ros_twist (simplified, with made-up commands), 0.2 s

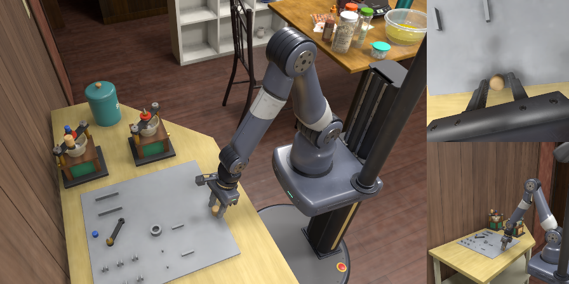R 441 66 29, 26 5 -96, 20 -98 0, 41. Base. Camera 645 656 977, -22 -67 -71, -95 33 -1

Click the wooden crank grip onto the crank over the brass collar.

twist: {linear: {x: 0.001, y: 0.004, z: -0.002}, angular: {x: 0.01, y: 0.05, z: 0.00}}
gripper: {position: 0.001}
cmd_vel: {linear: {x: 0.000, y: 0.000}, angular: {z: 0.00}}
